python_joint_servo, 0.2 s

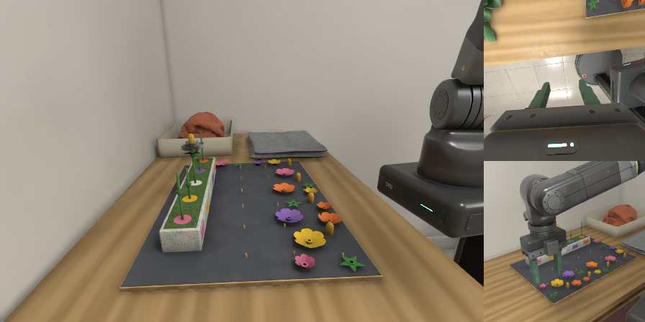R joints -68 19 86 0 75 78, 280 370 279, 0 0 -100, -17 -99 0, 57. Torso joints 441. Camera 673 522 309, -14 -94 -33, -99 16 -3
arm.servo_j([-1.184, 0.327, 1.507, 0.004, 1.311, 1.354])
arm.gripper.move(0.057)
torso.move(0.441)

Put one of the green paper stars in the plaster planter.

arm.servo_j([-1.097, 0.343, 1.580, -0.005, 1.219, 1.383])
arm.gripper.move(0.043)
